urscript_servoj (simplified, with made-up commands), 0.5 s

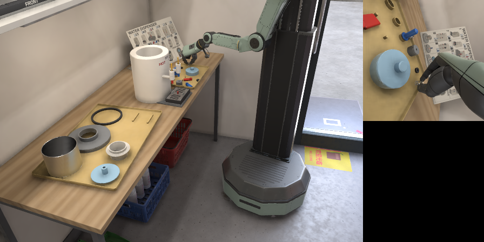R joints 103 11 76 11 -38 -56, -50 -612 845, -42 -29 -86, 46 -89 8, 1, tips 19 40 149, 22 69 150, 8 53 85, -13 48 75. Torso joints 772. Base. Camera 1676 371 1683, -71 -44 -55, -50 86 -4
servoj([1.8045, 0.1978, 1.3311, 0.1961, -0.6698, -0.9711])
rq_move(252)
set_thumb([0.019, 0.040, 0.149])
set_index([0.022, 0.069, 0.150])
set_middle([0.008, 0.053, 0.085])
set_ring([-0.013, 0.048, 0.075])
set_torso([0.772])
set_base([0.000, 0.000, 0.0000])

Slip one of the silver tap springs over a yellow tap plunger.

servoj([1.7483, 0.1551, 1.6324, 0.0984, -0.9180, -0.8406])
rq_move(255)
set_thumb([0.021, 0.049, 0.146])
set_index([0.023, 0.061, 0.148])
set_middle([0.008, 0.053, 0.077])
set_ring([-0.013, 0.050, 0.069])
set_base([0.000, 0.000, 0.0002])
